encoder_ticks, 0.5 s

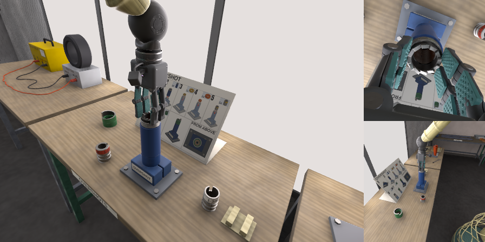R joints 150 8 -31 106 13 -45 -18, 639 -534 251, 0 0 -100, 36 93 0, 45. Torso joints 622. Camera 209 -712 520, 83 16 -53, 23 -97 7
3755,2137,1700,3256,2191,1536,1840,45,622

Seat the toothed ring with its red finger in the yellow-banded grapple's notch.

3757,2136,1700,3257,2190,1536,1840,60,622
